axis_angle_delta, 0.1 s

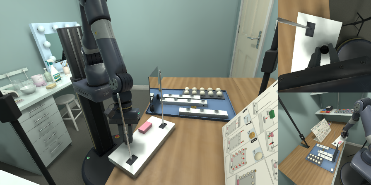R 478 -170 57, 15 -21 -97, -82 -57 0, 23. Base. Camera 843 -413 454, -66 62 -43, 72 68 -12

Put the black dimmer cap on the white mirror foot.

position: 0.0 0.0 -0.4; rotation: -0.37 -0.93 -0.03 0.4; gripper: 0.0
base: 0.0 0.0 0.0
